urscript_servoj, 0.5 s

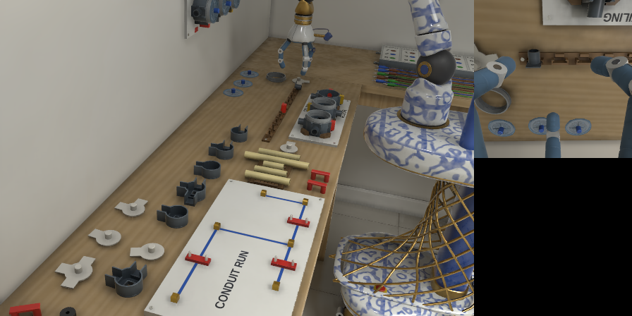R joints 40 23 32 102 -13 59 -62, 490 -106 108, -1 1 -100, 51 86 1, 90, tips 0 -53 146, 46 27 146, -45 26 147. Torso joints 490. Base. Camera 241 1546 655, 23 -84 -49, -96 -29 5
servoj([0.6957, 0.4078, 0.5633, 1.7803, -0.2346, 1.0311, -1.0863])
rq_move(94)
set_thumb([0.000, -0.053, 0.146])
set_index([0.046, 0.027, 0.146])
set_middle([-0.045, 0.026, 0.147])
set_torso([0.490])
set_base([0.000, 0.000, 0.0000])

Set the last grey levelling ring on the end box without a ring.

servoj([0.6778, 0.7427, 0.4723, 1.2391, -0.3338, 1.2304, -1.2444])
rq_move(93)
set_thumb([0.000, -0.053, 0.147])
set_middle([-0.046, 0.027, 0.147])
